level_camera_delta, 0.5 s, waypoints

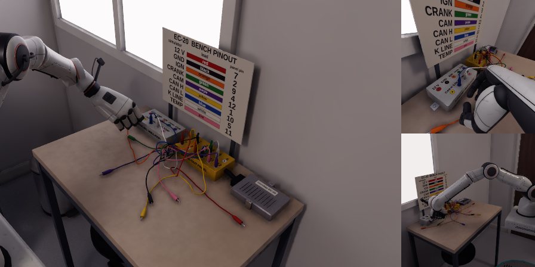R -228 721 1105, 23 89 39, 87 -1 -50, 4, tips 25 48 155, 25 85 157, 9 61 105, -14 57 94, -30 56 85. Base. Camera 778, 4 57 82, 100 -6 0

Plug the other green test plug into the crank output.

R502521503500500500496t500505500i500494500m500501500r500500499l500500500 B500500500
